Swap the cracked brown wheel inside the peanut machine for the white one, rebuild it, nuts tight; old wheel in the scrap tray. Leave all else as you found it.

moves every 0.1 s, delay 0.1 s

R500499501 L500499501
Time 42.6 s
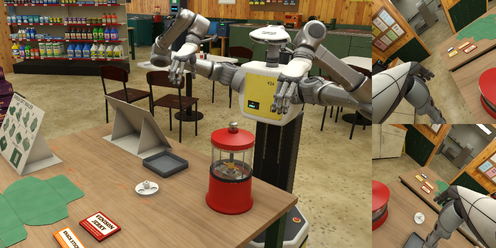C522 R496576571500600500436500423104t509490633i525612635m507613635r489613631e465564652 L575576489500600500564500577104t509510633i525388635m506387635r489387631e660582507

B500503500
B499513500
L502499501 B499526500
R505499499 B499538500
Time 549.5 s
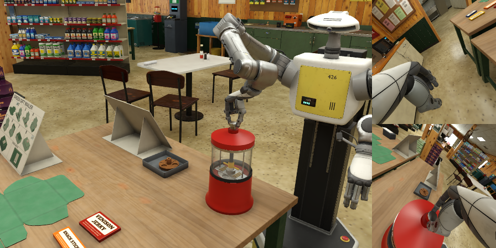C522 R541607527499600500448500586014t515530634i517571636m507548568r488546560e540528584 L624644455500600500550500587030t515473634i525427635m507426635r489456571e722564468

R502500501500554499500t500515496e492521494
R502500501500554499500t500515496
R502500501499554500500t500515496
R502500501499554500500t500515496
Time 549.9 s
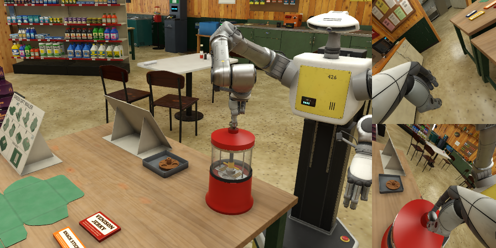C522 R541607527499600501531499595014t515529634i517570635m507548568r488546560e535537583 L624644455500600500550500587030t515473634i525427635m507426635r489456571e722564468

R501500502499554499500t501516496i502483495e481508523
R501500501499554499500t501516495
R501500501499554499500t501517495
R501500501498554499500t501517495i502485495
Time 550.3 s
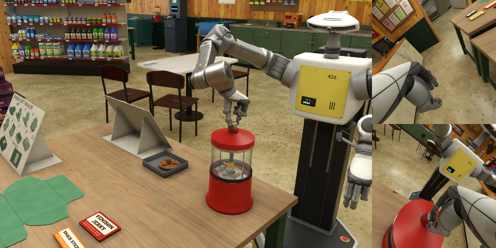C522 R541607527499600502589500546014t515528634i517569635m507548568r488546560e527538595 L624644455500600500550500587030t515473634i525427635m507426635r489456571e722564468

R501500501498553499500t501517495e486492544
R501500501499553500500t501517496
R501500501499554500500t501518496i502486496
R500499502498549499500t502518495
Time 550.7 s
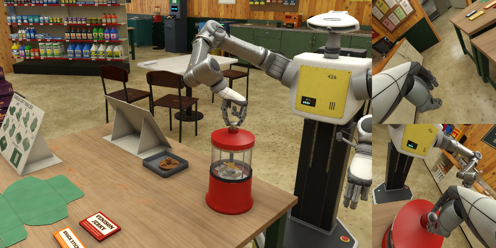C522 R542607527499600502596501473015t515527634i517568635m507548568r488546560e523533614 L624644455500600500550500587030t515473634i525427635m507426635r489456571e722564468

R500499502498531499500t502518495i502487496
Rt502519495
Rt502518495
Rt502518495
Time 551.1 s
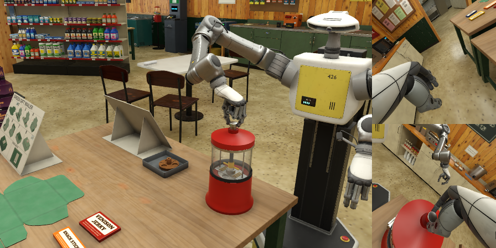C522 R541607527501600501579500439015t515528634i517569635m507548568r488546560e523531621 L624644455500600500550500587030t515473634i525427635m507426635r489456571e722564468

Rt501513497i501490497
R502500502500497500500t500504499i500497499
R502500502500491500500t500499500i500501500
R501500502500474501500
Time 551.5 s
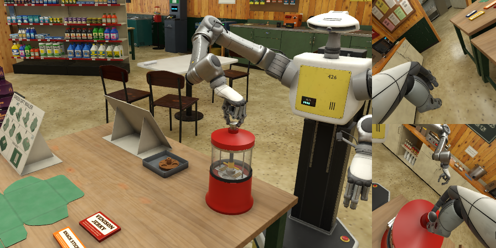C522 R541607527501600500581499442016t515527634i516570635m507548568r488546560e523532620 L624644455500600500550500587030t515473634i525427635m507426635r489456571e722564468

R501499501500457501500t500499500e502514460
R501500500500448500500i500501500
R501500500501446500500t499497500i500503500
R501500501501446500500t499496500i500506500m500499504r500499504e515511447
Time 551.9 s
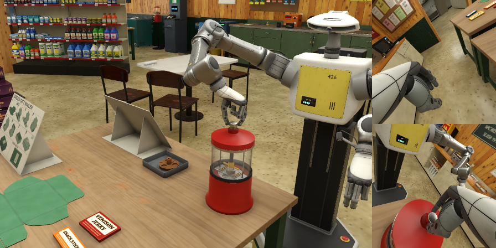C522 R541607527500600499600500496018t514525634i517572635m507548568r488546560e524538605 L624644455500600500550500587030t515473634i525427635m507426635r489456571e722564468

R501499501501446501500m500499507r501497507
R501498501501446501500t500499500m500498508r501498508
R501499501501446501500t500501500i500502500m499500507r500499506
R501499501501446501500m499500505r500500504e523496466
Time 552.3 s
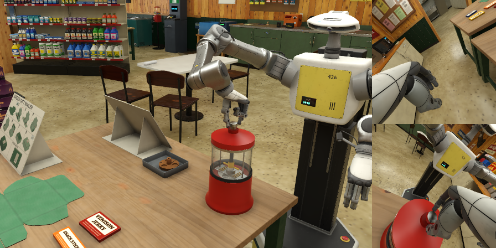C522 R541607527501600499575500566023t514522634i517577635m507546576r489544568e531539588 L624644455500600500550500587030t515473634i525427635m507426635r489456571e722564468

R500499501501446501500
R500498501501446502500r500500502
R500498501501445502500m500501501
R500498501501446501500e514483495
